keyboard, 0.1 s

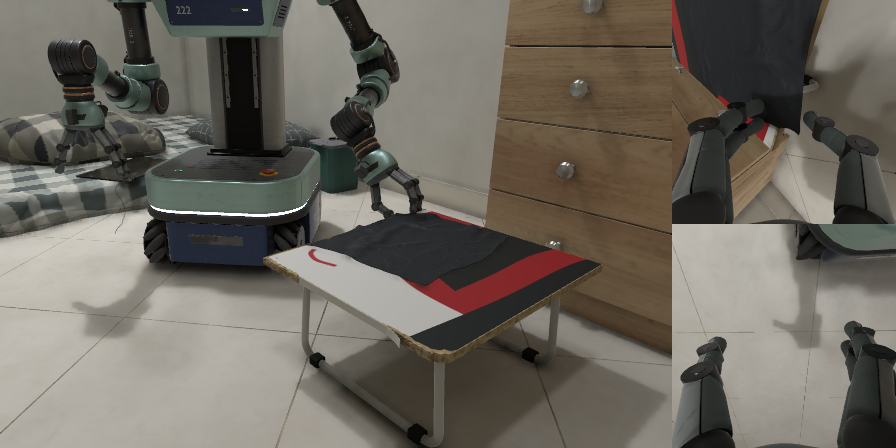R -543 262 1091, 0 100 0, 99 0 -11, 126, tips 0 -75 146, 12 74 147, -12 74 147. L 151 347 1049, 50 78 -37, -64 62 46, 43, tips 0 31 146, 12 -30 147, -12 -30 146. Camera 559, 0 34 94, 100 0 0

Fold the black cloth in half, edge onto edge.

L> d1 s1 x9 thumb 0 5 1 index 0 -4 0 middle 0 -4 0
